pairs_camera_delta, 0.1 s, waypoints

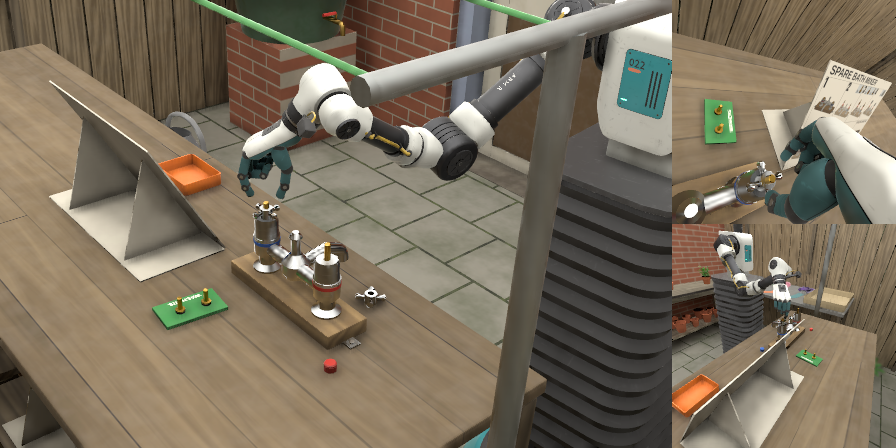R -129 -60 1574, -2 86 51, -100 -7 7, 24, tips 15 19 124, 15 74 125, 6 43 74, -10 40 66, -21 39 60. Base. Camera 949, 2 -86 -51

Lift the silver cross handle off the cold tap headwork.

position x=+0 y=+20 z=+12 rotation rx=+0.0 ry=-0.1 rz=+0.0 grip=+1 thumb thumb_x=+0 thumb_y=-1 thumb_z=+0 index index_x=+0 index_y=+0 index_z=+0 middle middle_x=+0 middle_y=+0 middle_z=+0 ring ring_x=+0 ring_y=+0 ring_z=+0 little little_x=+0 little_y=+0 little_z=+0 | base forward=+0 left=+1 turn_left=+0.0
